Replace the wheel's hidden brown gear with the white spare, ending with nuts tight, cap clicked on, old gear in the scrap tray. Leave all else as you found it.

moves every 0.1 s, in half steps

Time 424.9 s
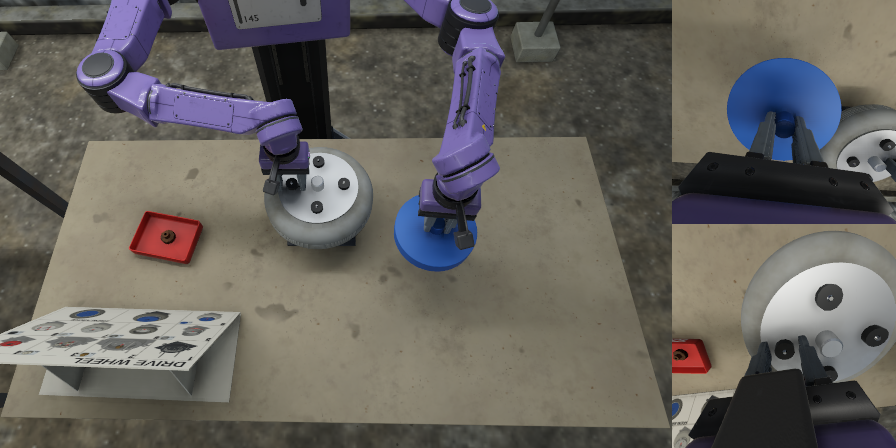C565 R470701367500600500600500510041e391646393 L544683333500600501401500512026e558639414

R500500500500352500500
R500500500500352500500e504544504
R499500501500352500500
R500500500500350500500e505548507
R500500500500366500460
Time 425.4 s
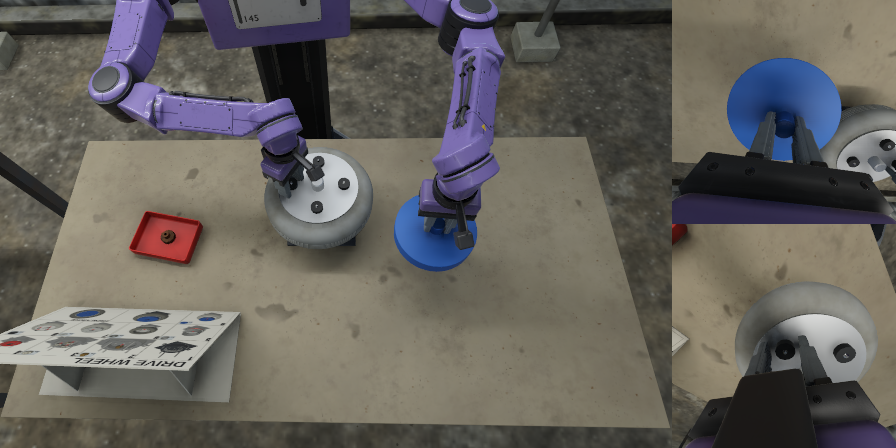C565 R470701367500600500542500591041e391654394 L544683333500600501401500512026e558639414

R500500500500442500500
R500500500500534500500e499492499
R500500500500606500500
R500500500500638500500e493466496
R499500499500648500500
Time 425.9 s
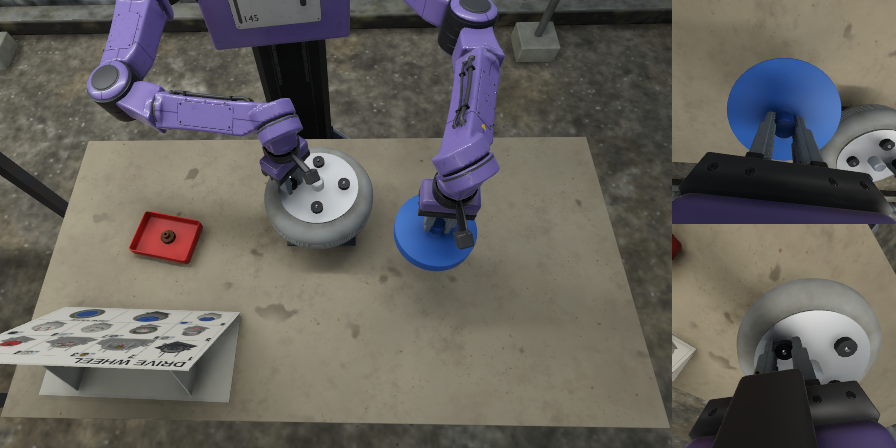C565 R470701367500600500562500579024e391653394 L544683333500600500401500512026e558639414

R499500499500650500500e496458496
R499500499500650500500e494460497
R499500499500650500500
R499500499500650500500e500456497
R499500499500650500500e497458500
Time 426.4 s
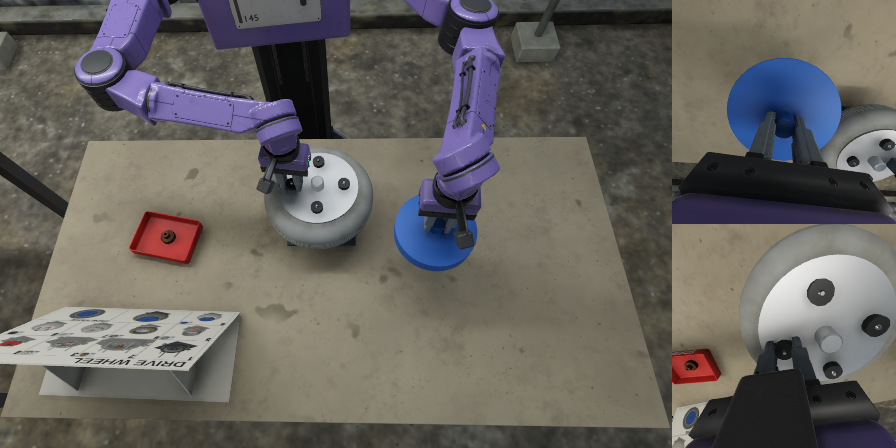C565 R470701367500600500599500486024e391645393 L544683333500600500401500512026e558639414

R499500499500650500500
R499500499500650500500e501458501
R499500499500650500500
R499500499500650500500e506458503
R499500499500650500500
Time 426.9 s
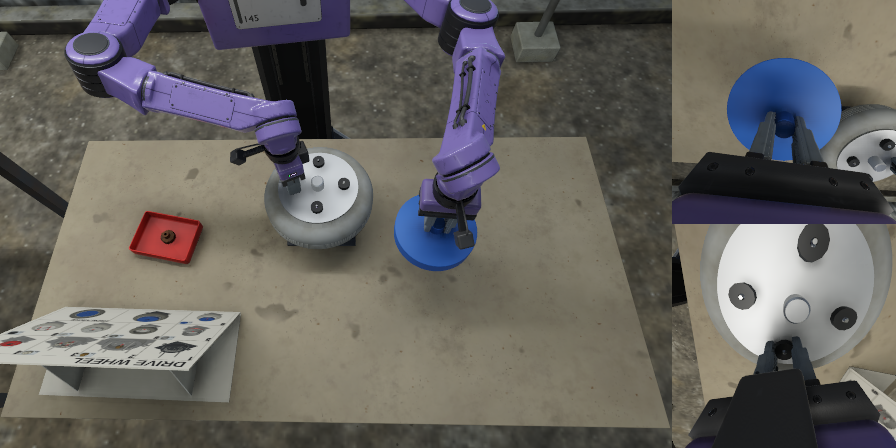C565 R470701367500600500538500407024e391636393 L544683333500600501401500512026e558639414

R499500499500650500500e506456505
R499500499500650500500
R499500499500650500500e513456506
R499500499500648500500
R497498500500648500500e516454509
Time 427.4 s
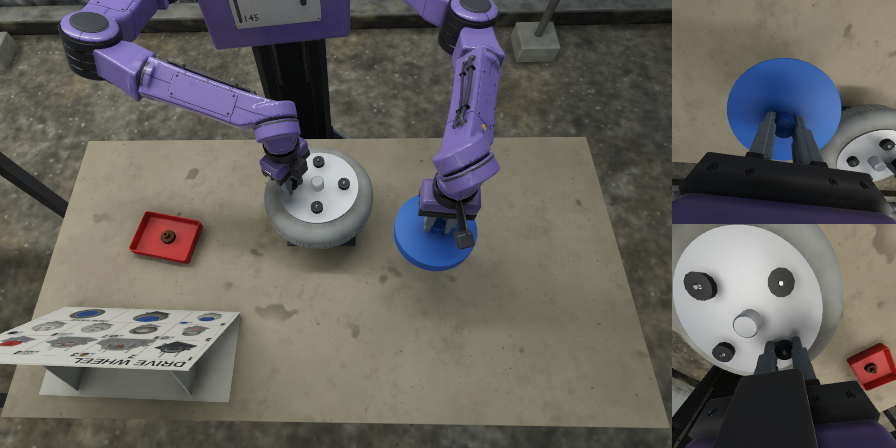C565 R470701367500600500431500427024e393627395 L544683333500600501401500512026e558639414

R497498500500650500500
R497498500500650500500e521454513
R497498500500652500500
R499498499500652500500e525452517
R499498499500654500500
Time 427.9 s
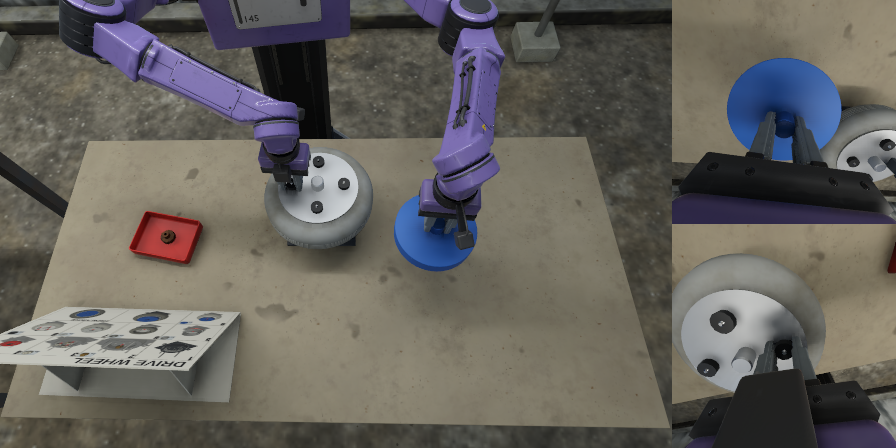C565 R470701367500600500402500521025e397617397 L544683333500600501401500512026e558639414

R499498499500646500500e531452520
R499498501500608500500
R499498501500562500500
hold
hold
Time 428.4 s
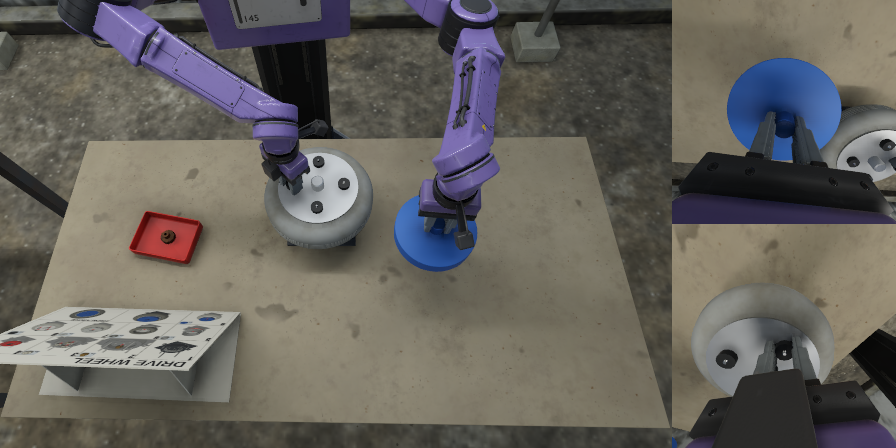C565 R470701367500600500430500571024e401610400 L544683333500600501401500512026e558639414

hold
hold
hold
R500498500500452500516e488518492
R501498501500406500500
R500498500500366500500e471548479
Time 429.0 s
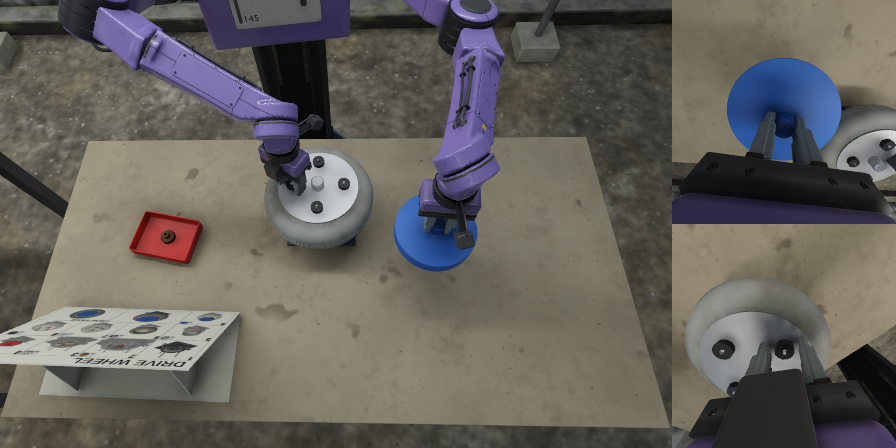C565 R470700367500600500418500557040e400612399 L544683333500600501401500512026e558639414

R499502501500354500500
R499502499500352500500e472554480
R500502500500350500500
R500500500499350501500e478552486
R500500500499350501500
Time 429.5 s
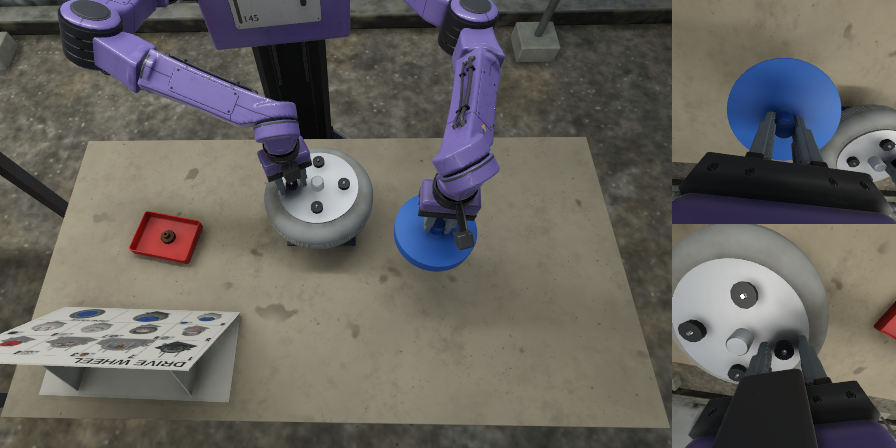C565 R470701367500600500413500450040e395622396 L544683333500600501401500512026e558639414

R499500501500352500500e481552488
R499500501500352500500
R499500501500352500500e487552491
R500500500500350500500
R500500500500350500500e488550495
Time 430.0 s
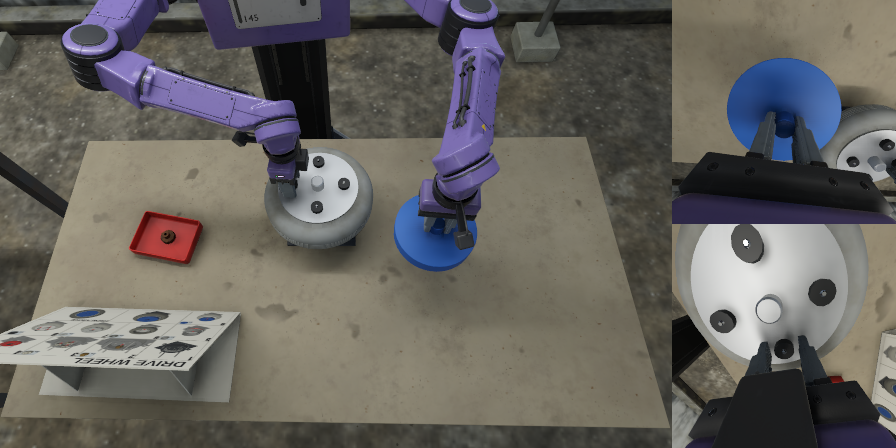C565 R470701367500600500500500400040e392632394 L544683333500600501401500512026e558639414

R500500500499350501500
R499500501499350501500e496550496
R500500500500352500500
R500500500500352500500e494548497
R500500500500352500500
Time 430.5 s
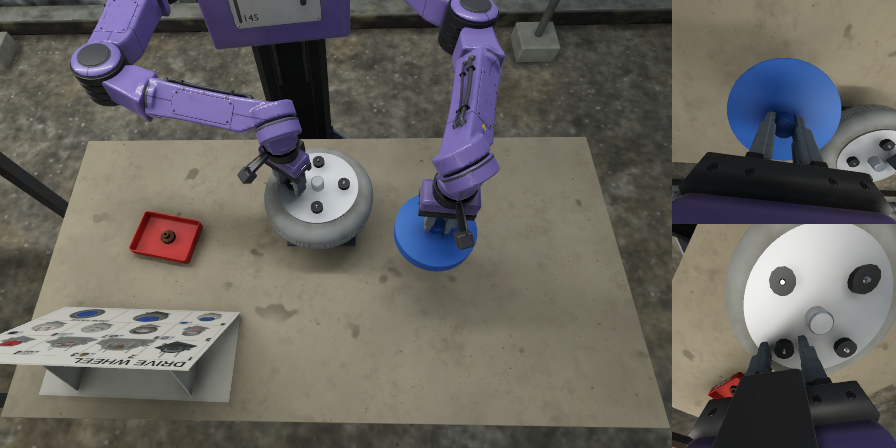C565 R470701367500600500586500449040e391641393 L544683333500600501401500512026e558639414

R500500500500350500500e499548501
R500500500500350500500
R500500500500350500500e500544503
R499502501500350500500
R499500501500350500500e502542504
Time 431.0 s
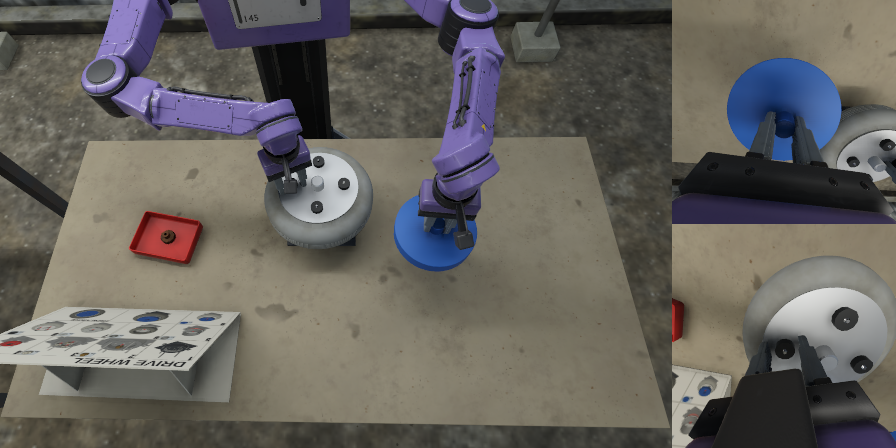C565 R470701367500600500592500540040e391650393 L544683333500600501401500512026e558639414

R500500500500352500500
R500500500500352500500e507548507
R500500500500366500460
R500500500500442500500
R499500499499532499500e499494499
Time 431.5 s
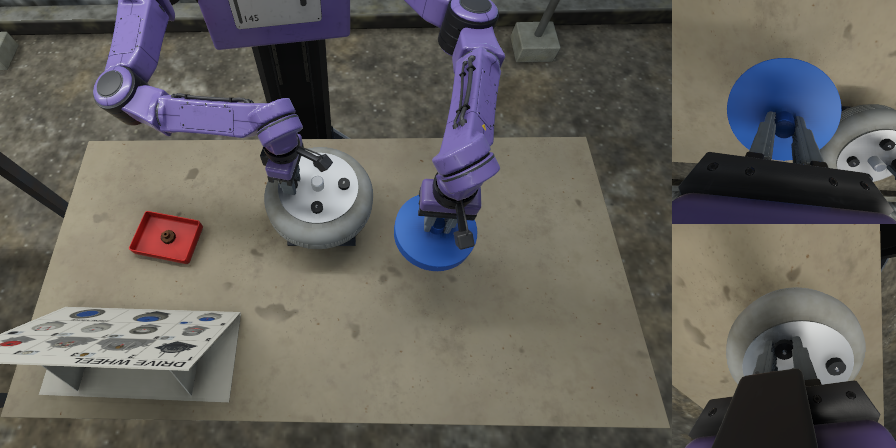C565 R470701367500600500524500597025e392657394 L544683333500600500401500512026e558639414

R499500499499606499500
R499500499500640500500e490464496
R499500499500650500500
R499500499500652500500e496460496
R499500499500652500500
